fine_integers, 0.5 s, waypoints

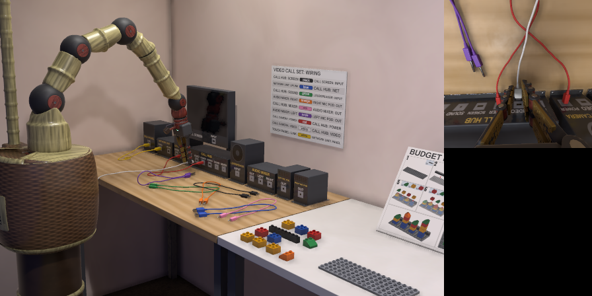R 710 8 853, 20 -1 -98, 8 100 0, 18. Base. Camera -859 -1937 1451, 66 72 -21, 74 -68 0
71036,768,85263,1210,29392,-55,1756,0,0,0

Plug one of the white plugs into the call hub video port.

71033,762,85278,1208,29394,-59,0,5,5,0
